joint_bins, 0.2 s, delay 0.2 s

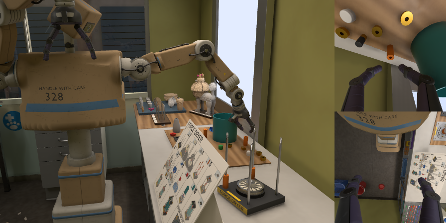R joints 153 -18 -128 48 47 106 -171, 281 46 522, 0 0 -100, 0 100 0, 126, tips 0 -74 146, 0 74 147. L joints 11 111 -100 76 -13 8 111, -73 832 99, -23 40 -88, -87 -50 0, 37, tips 0 27 146, 0 -27 147. Torso joints 528. Base. Camera 1251 202 576, -95 16 -26, 17 99 -2

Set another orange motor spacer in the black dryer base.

128 128 128 128 128 128 128 255 128 128 128 128 128 128 128 128 128 128 128 128 128 75 128 128 128 128 128 128 128 128 128 128
